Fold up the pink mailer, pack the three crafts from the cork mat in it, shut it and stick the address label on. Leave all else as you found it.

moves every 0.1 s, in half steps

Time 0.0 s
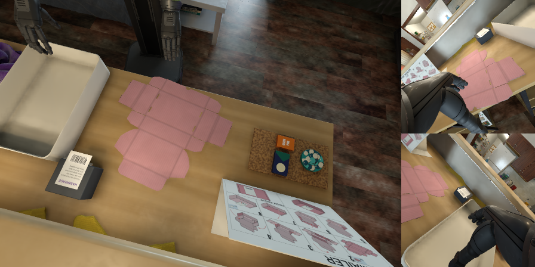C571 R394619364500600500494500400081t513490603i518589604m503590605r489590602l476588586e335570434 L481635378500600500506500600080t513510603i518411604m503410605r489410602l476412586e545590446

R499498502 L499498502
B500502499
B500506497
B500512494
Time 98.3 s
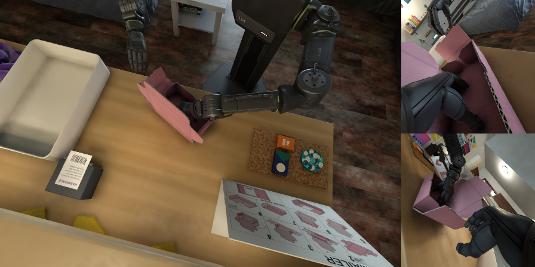C571 R455650366489586451530456416034t513516604i517562605m503562605r489563602l477565592e462624479 L498674326497600494591500458074t511501606i517417606m503413605r489415603l477417588e592615324

R506520496499500502500 Lt501493501i500504501m501503501
R512556490497500503500e499508496 Lt501496501i500503501m501502501
R518580485495500502500e500520489 Lt501498501i500502501
R520578482493500502500 Lt501499500i500501500m500501500
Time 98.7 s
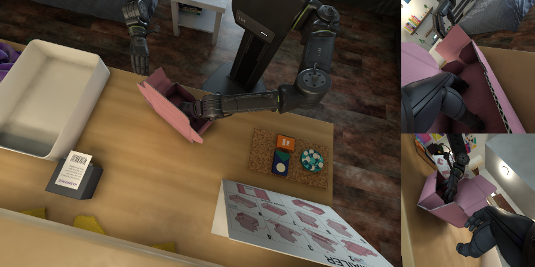C571 R456655365488586450531455416034t513516604i517562605m503562605r489563602l477565592e462625479 L498674326497600494591500458073t511501606i517417606m503413605r489415603l477417588e592615324

R523558477491494501500 Lt501497500i500502500m500502500
R528538470490486503500 Lt501493501i500504501m500503501
R533512461489478502500 Lt501492501
R535486455489472502500 Lt501493501
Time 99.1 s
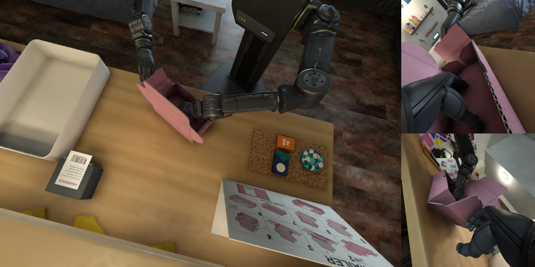C571 R460665360490582444537451421034t513516604i517562605m503562605r489563602l477565592e462631475 L498674326497600494591501458074t511502605i517417606m503413605r489415603l477417588e592615324

R540468449490466505500 Lt501494501i500503501
R541462445490464505500
R541468445489466507500
R539480446489470507500i501502500 Lt501490501i500504500
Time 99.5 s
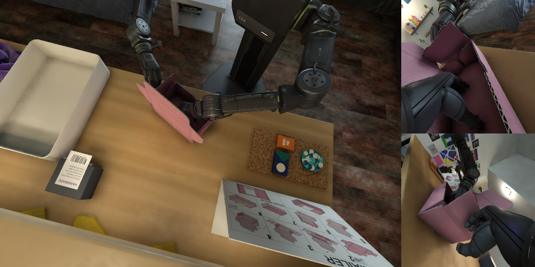C571 R467659351500579438553447433033t513516604i517561605m503562605r489563602l477565592e462637465 L498674326497600494591501458074t511502605i517418606m503413605r489415603l477417588e592615324

R535490451491478512500e504512444 Lt502488502i500505501m501504501
R531500456496486516500e502498454
R526512465500494523500i500503501e498482465 Lt501490502i500505501
R522522470504502531500i500505501e496474475 Lt501490501
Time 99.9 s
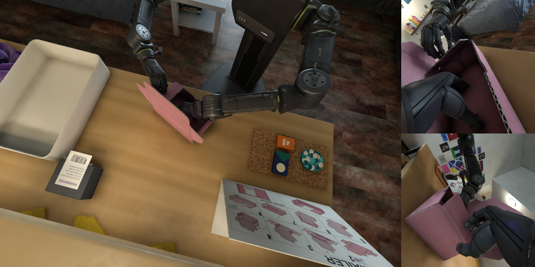C571 R473658344500576436564450441033t513516604i518560605m503562605r489563602l477565592e462638457 L498674326496600494591501458073t511501606i517418606m503413605r489415603l477417588e592615324

R515528476506508536500i500505501 Lt501487501i500507501
R511530483506510541500
R505530487506510541500 Lt502488501i500506501
R501532492503508537500 Lt501490501
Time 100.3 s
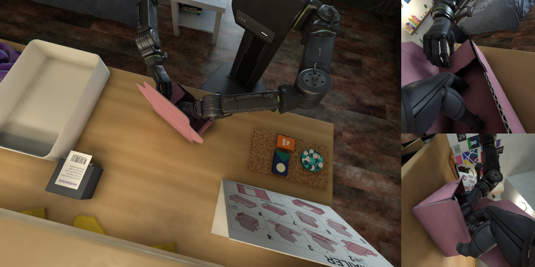C571 R474663340480576439570467437036t513516604i517566605m503562605r489563602l477565592e461631454 L498674326497600494591500459073t511501605i517417606m503413605r489415603l477417588e592615324

R496530494500506534500i501498500 Lt501492501i500505501m500503501
R492530497496506528500 Lt501493501i500504501
R491526497493504519500i500499500r500496500l500496500 Lt501495501i500503501
R491520495490502505500t500508499i500496500m500498500 Lt501496501m500502501
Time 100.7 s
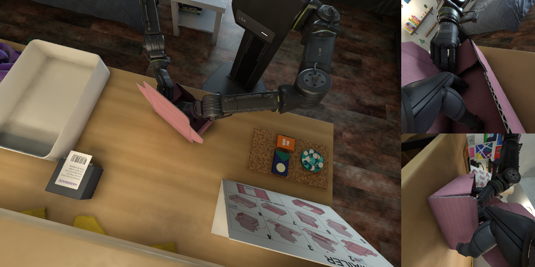C571 R473667340465571438573479435036t513516604i518566605m503562605r489562602l477564592e461629453 L498674326497600494591500459074t511501605i517417606m503413605r489415603l477417588e592615324

R491516495489500496500 Li500502500
R491514497489500490500t501508499i500494499m500498500r500498500l500498500 Lt501493501i500504500m500503500
R491516501491502490500t501507499i500494499m500497500r500498500l500497500 Lt502489501i500506501m501504501
R491518501493502491500t501507499i500493499m500496500r500497500 Lt502490501i500506501
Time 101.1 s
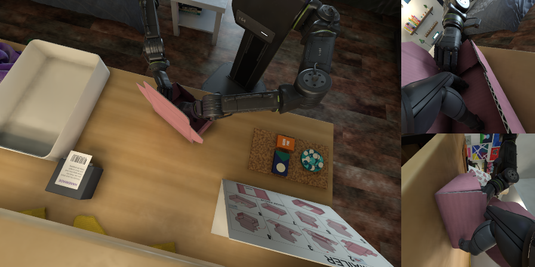C571 R472669339468568434572472436024t513525603i518563605m503561605r489558602l477560592e461631454 L498674326497600494591500458074t511501606i517417606m503413605r489415603l477417588e592615324

R494518500t500507498i500493499m500496499l500498500 Lt502492501i500505501m501503501
R494520500500500500500t500507498i499493499m500495499l500497500 Lt501494501i500504501
R496520501505500504500t501508498i499493499m500494499e500496494 Lt501496501i500503501m500503501
R496520499508500507500t501508498i499493499r501497499e499486491 Lt502497501
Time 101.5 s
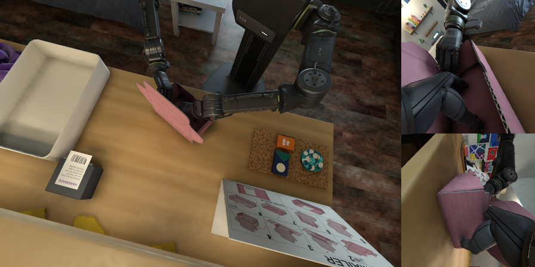C571 R472670339469568433571470436019t513528603i517560605m503559605r489558602l477557592e461632454 L498674326497600493591500459073t511500606i517417606m503412605r489415603l477417588e591615324

R496516499510500512500t501510497i500492499m500494499e499482491
R497510497510500514500r501498500l500498500e500486489 Lt502493501i501505501m501504501
R497504497510500512500t502512496i500491498m501494498 Lt502488501i500507501m501505501
R497502497507500509500t502514495i500491497m501493498r500498500l500498500 Lt502487501i500507501m501505501
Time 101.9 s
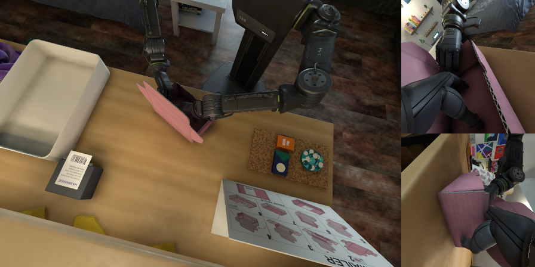C571 R472670339464570438573479435015t512529602i517557605m503557605r490557602l477555592e461628452 L498674326497600493591500459073t511501606i517418606m503413605r489415603l477417588e591615324

Rt502515495i500490498r500497499
R496502499501500504500t502516494 Lt502489501i500506501
Rt502517493i500490497m500493498l500499500 Lt502491501i500505501m501504501
Rt502519492i499488496m500492498l500498500 Lt502492501i500504501
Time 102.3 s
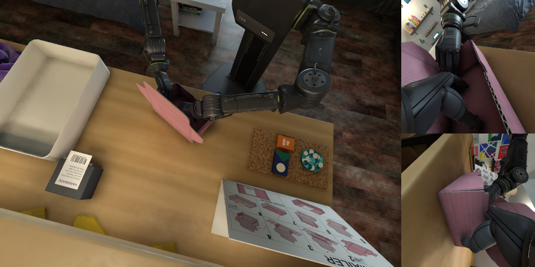C571 R472670339462570439573482434013t513530603i518556605m503556605r490555602l477554592e461627452 L498674326497600494591500458073t511501605i517418606m503413605r489415603l477417588e591615324

R499506497501500503500t502520492 Lt501494501m500503501
R499510497t502521491i499487497m500492498 Lt501495501i500503501
R499514497503500503500t503522490i500487496m500491497r500498500l501498500 Lt501496501
R497518497t503523489i500486496 Li500502500m501502500
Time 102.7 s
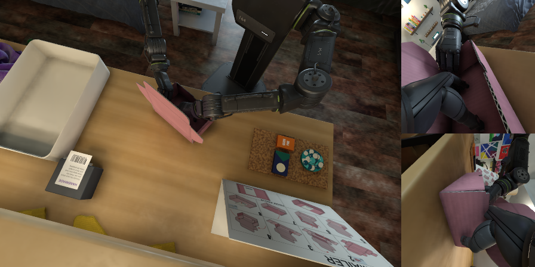C571 R472670340462570439574483434011t512531603i517554605m503554605r490555601l477553592e461627452 L498674326497600494591500458073t511501606i517418606m503413605r489415603l477417588e592615324

R497522497t504524488m501492497r500497500 Lt502493501i500503500m501503500
R497526497 Lt502489501i500505500m501504500
R499530497t505525487i499487495m501492497r500497499l500498499 Lt502490501i501505501
R499532497t505526487r500496499 Lt502493501i501504501m500502501
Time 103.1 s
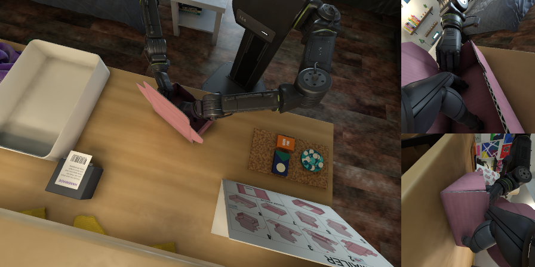C571 R472671340461570440573484434006t511532602i517550604m503552604r490553602l477553592e461628451 L498674326497600493591500459073t510501605i516417605m503414605r489415603l477417588e591615324

R497534497t506526486i500488495m500493497 Lt502496501i501503501
R497536497t506527485 Lt502499501i501502501m500501501
Rt504514494i500496498m500497499r500499500l501499500 Lt502500500i501501500
Rt501500500i499501500m500501500r500501500l501500500 Lt502501500
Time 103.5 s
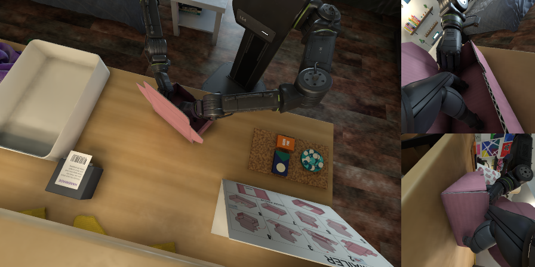C571 R472671340461571442572485433004t509532602i518547603m503550604r489552602l476554592e461628451 L499674326496600493591500459072t510500606i516417606m503414605r489415603l477417588e591615324

Rt501499500i499502500m500502500r500502500l500501500 Lt502497501i501503501
R495532496t502499500i500503500m500503500l500502500 L501520496t502496501m500502501
Rm500502500r500501500 Li501503501
Ri500500501 Lt502494501i501504501
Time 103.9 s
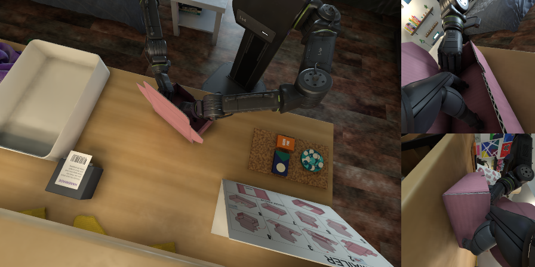C571 R472672340462572442573484433011t508528602i517550603m503552604r489554602l476555592e461628450 L499674326496600493591501459072t510500606i517417606m503414605r489415603l477417588e592615324

Rt503503500 Lt502491501i501506501m500503501
R492526497i500499500
hold
Rt504505499 Lt502491501i500505501
Lt502493501i500504501
Lt502494501m500502501
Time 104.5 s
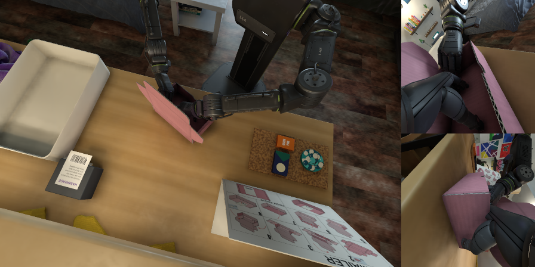C571 R473672340463572442573484434011t509527603i517549603m503552604r489554602l476556592e461628450 L499674326497600493591500458073t510501606i517417606m503414605r489415603l477417588e591615324

Rt504506498 Lt502496501i501503501
Li501502500
R492516497t504503498i500503500m500503500r500503500l500503500 Lt502497500
R492498497495500509500t504503499 Lt502494501i500504501
R495472502500502506500 Li500504501
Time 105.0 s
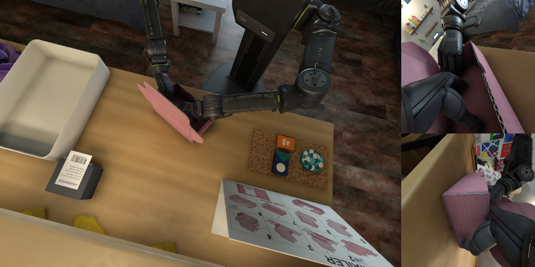C571 R472672340462572442573485433013t511527602i517552603m503555604r489556602l476558592e461627451 L498674326496600494591501458073t511502605i517418606m503414605r489415603l477417588e592615324

R505442510511504500500 Lt502496501i500502501
R510418521520510492500 Lt502497501i500501500
R512414526527518484500
R502428529525526479500t499500499 Lt501494501i500502500
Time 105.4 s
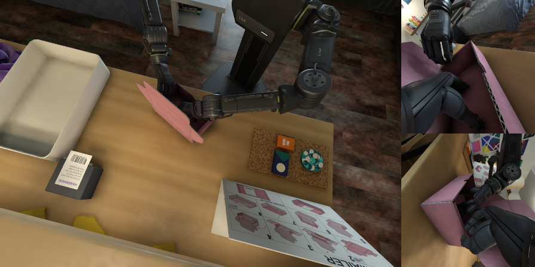C571 R474660343463580454567490427011t513530602i517553603m503555604r489557602l476558592e461622452 L498674326496600494591501458072t511502606i517420607m504415605r489415603l477417588e592615324

R492448527518532475500t498496501i500501501m500500501l500501500 Lt501489501i500504500m500503501
R481464527510536472500t498494502i500502501m500501501r500501500 Lt501487501i500504500
R476474525507538470500t500493502i500503501m500502501e498480523 Li500504500
R473478522506538472500t501495502i501503501e498482523 Lt501488501i500503500
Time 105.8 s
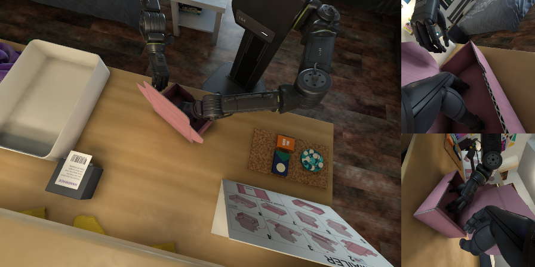C571 R471653349468589467548485414019t512524603i517555605m503557605r489557602l476559592e460617455 L498674326497600494591500458071t511501605i517421607m504415605r489415603l477417588e592615324

R471482521506538472500i501503501 Lt502491501i500502500m500502501
R471482521506540472500t501498501 Lt502493501i500501500
R470482523506540472500 Lt502494501
R470480523505540474500 Lt502495501i500500499m500501501
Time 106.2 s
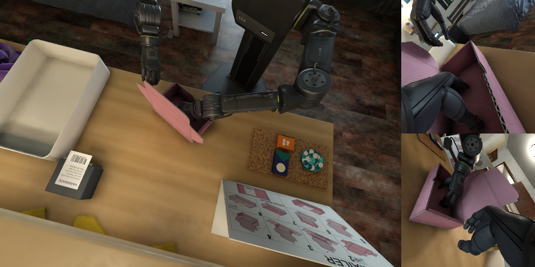C571 R466650353477594476524482405023t513521605i518557605m503557605r489558602l476559592e460615458 L498674326497600494591500458070t511501605i517421607m504415605r489415603l477417588e592615324

R470482523505538474500 Lt501496501
R470482523505538474500l501500500 Lt501497501i500499500
R471482521504540472500
R470482517503540474500 Lt502495501
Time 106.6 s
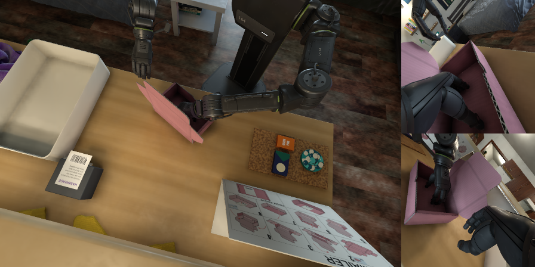C571 R461647357488598483498482402023t513521605i518557605m503557605r489558602l477559592e460614461 L498674326496600494591501458070t511500606i517419607m504415605r489415603l477417588e592615324

R465484508503540474500 Lt502491501i500503500m500502501
R454490485503538475500 Lt502489501i500505501m500503501
R443498447501538479500 Lt502488501
R450506420500534483500e509494418 Lt502489501i500505501
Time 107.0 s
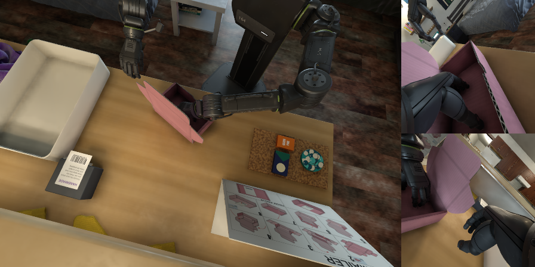C571 R453645354499599485474486405023t513521605i518557605m503557605r489558602l477559592e460613459 L498674326497600493591500458070t511500606i517419607m504414605r489415603l477417588e592615324

R475508410498528489500 Lt502491501
R512508426498518495500 Li500504500
R544504454 Lt501492501m499503500
R559504490 Lt501493501i500503500m499502500
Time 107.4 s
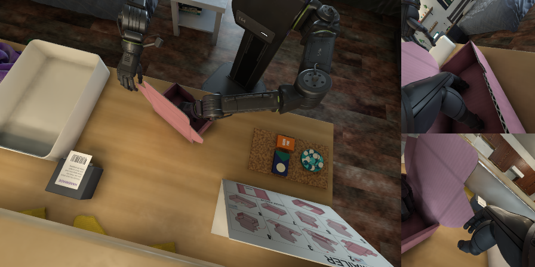C571 R455646343501599485463486408023t513521605i518557605m503557605r489558602l477559592e462612446 L498674326497600494591500458071t511500606i517418606m504415605r489415603l477417588e592615324

R561504518 Lt501495501i500503501
R559506532500500500500 Lt501498500i500501500m500500501
R560506528 Lt501500500
R563504514499504497500 Lt501501500i501500500
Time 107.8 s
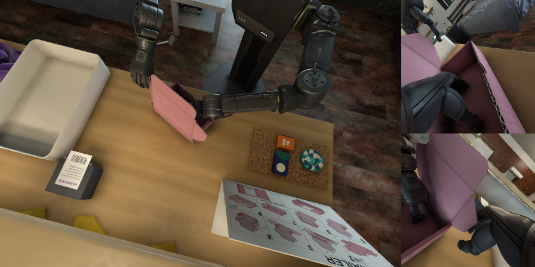C571 R465647347501599484463486408024t513521605i517559606m503557605r489558602l477559592e461612450 L498674326497600494591500458071t511501606i517419606m503415605r489415603l477417588e592615324

R565502496499508496500e504492484 Lt501501500i500499500m500499500
R561500478498512495500e508488467 Lt501502500
R555502460498512493500i500498499 Li500498500
R546504449498514493500
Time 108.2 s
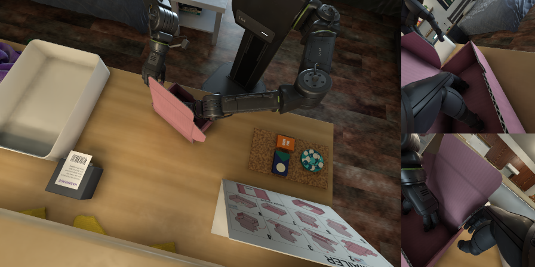C571 R475647344503598483456486412023t513521605i517557605m503557605r489558602l477559592e462611446 L498674326496600494591501458071t511501606i517418606m503415605r489415603l477417588e592615324

R535508440498514493500 Lt502500500i500499500
R522510434498514495500i501500500 Lt502496501i500502500m500500501
R508510431499510497500 Lt502493501i500503500m500501501
R502508443499506497500i501501501 Lt502494501
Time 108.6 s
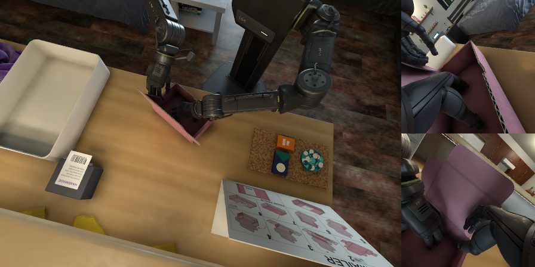C571 R478648333504598481448486415023t513521605i518556605m503556605r489558602l477559592e466612435 L498674326497600494591501458071t511500606i517418606m503415605r489415603l477417588e592615324

R499506463 Lt502495501
R500502494m501502501 Lt502496501i500502501
R504498525i500501500 Lt502498500m500500501
R504494548501498503500 Li500501500
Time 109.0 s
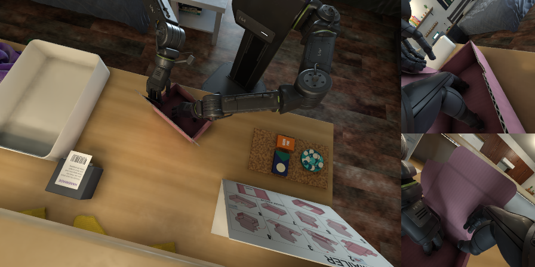C571 R478649332505598481448486416023t513521605i518557606m504557605r489558602l477559592e467612433 L498674326496600494591501458071t511500606i517418606m503415605r489415603l477417588e592615324

R500492564501496503500m500502500e479492556 Lt501496500i500503500m500501500
R494490574503490503500e478486571 Lt502492501i500504500m500502500
R486486580503486503500e478486584 Lt501495501i500503501m500501501
R479482582505486504500i499500500m500499500e481494580 Lt501498501i500502501
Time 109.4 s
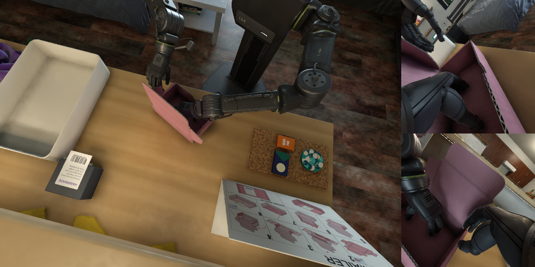C571 R477646345503598482453485413025t513521605i518558605m504559606r489558602l477559592e463611444 L498674326497600494591500458072t511500606i517418606m503415605r489415603l477417588e592615324

R474480576e484498577 Lt501500500i500501500m500500501
R478484560e491496560 Lt501501500
R487492536502498501500 Lt501497500i500502500m500501500
Lt502498500i500501500
